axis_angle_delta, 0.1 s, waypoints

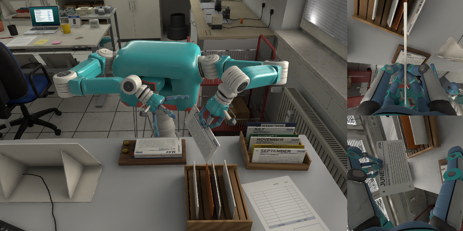R 411 157 986, 13 81 -57, -80 -26 -54, 126, tips 0 -95 108, 95 0 109, 0 95 109, -95 0 109. L 453 283 999, -3 -40 -91, 99 -16 4, 4, tips 0 9 122, 8 0 122, 0 -8 123, -10 0 122. Base. Camera 1230 325 1583, -80 -17 -57, -19 98 -2

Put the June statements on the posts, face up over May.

right position: 0.2 0.6 0.1; rotation: 0.52 -0.46 0.72 5.6; thumb: 0.0 0.0 0.0; index: 0.0 0.0 0.0; middle: 0.0 -0.1 0.0; ring: 0.1 0.0 0.0
left position: -1.3 -1.5 0.1; rotation: -0.19 -0.40 -0.90 16.2; gripper: 0.0; thumb: 0.0 -0.9 -0.4; index: -1.2 0.2 -0.7; middle: -0.1 1.3 -0.7; ring: 1.2 0.2 -0.7
base: 0.0 0.0 0.0
